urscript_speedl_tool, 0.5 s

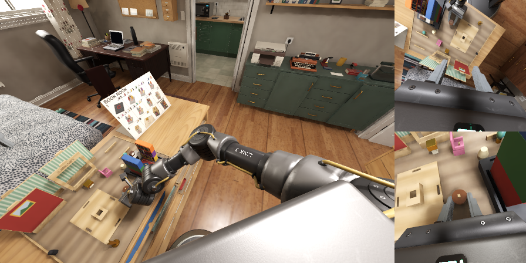R -335 677 229, -64 71 31, 44 0 90, 32. L -458 257 160, 0 100 0, -13 0 -99, 59. Base. Head -18 48. Camera 719, 0 74 67, 100 0 0

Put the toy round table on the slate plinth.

speedl(in_tool([-0.019, 0.035, -0.109, 0.02, 0.00, -0.02]), a=5) # right
rq_move(255) # right
speedl(in_tool([0.000, 0.000, 0.000, 0.00, 0.00, 0.00]), a=5) # left
rq_move(118) # left
set_base([0.000, 0.000, 0.000])
set_head([0.00, 0.00])
